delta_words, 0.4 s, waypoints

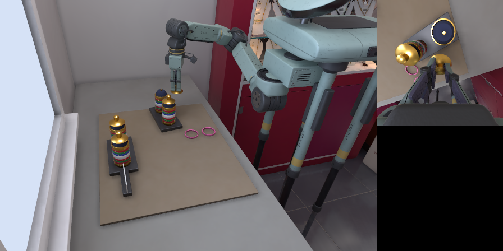R -33 524 1076, 0 100 -1, 13 0 99, 18. Base. Camera 691, 2 56 83, 100 -4 0

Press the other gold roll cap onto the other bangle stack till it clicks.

R left 66 up 8 away 16 tipaway 0 close 10
